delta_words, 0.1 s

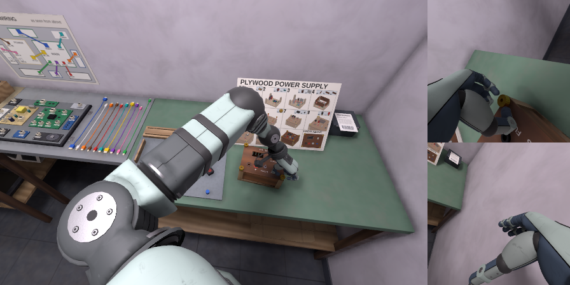R 520 214 -184, 0 100 0, 69 0 73, 81, tips 13 -10 103, 18 89 104, 3 90 105, -11 90 102. L 258 680 365, -1 100 0, -89 0 46, 15, tips 14 -20 91, 14 -59 91, 5 -36 62, -8 -34 55. Base. Head 43 52. Camera 763, 0 79 62, 100 0 0

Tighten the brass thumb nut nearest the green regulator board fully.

R right 0 L right 0 ccw 2 close 1t500500500i500500500m500500500r500500499 B500500500
